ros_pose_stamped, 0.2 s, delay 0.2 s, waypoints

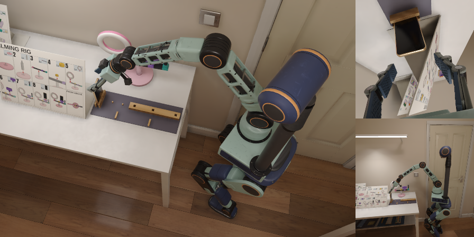R 702 250 187, 58 25 -77, -39 92 1, 86. Base. Camera -65 740 1511, 25 -37 -89, -81 -59 2
pose: {position: {x: 0.7018, y: 0.2502, z: 0.1865}, orientation: {x: -0.187, y: 0.922, z: 0.071, w: 0.331}}
gripper: {position: 0.0861}
base: {forward: 0.0000, left: 0.0000, turn_left: 0.000}

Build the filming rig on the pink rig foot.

pose: {position: {x: 0.7018, y: 0.2503, z: 0.1782}, orientation: {x: -0.184, y: 0.922, z: 0.073, w: 0.334}}
gripper: {position: 0.0902}
base: {forward: -0.0005, left: -0.0002, turn_left: 0.000}
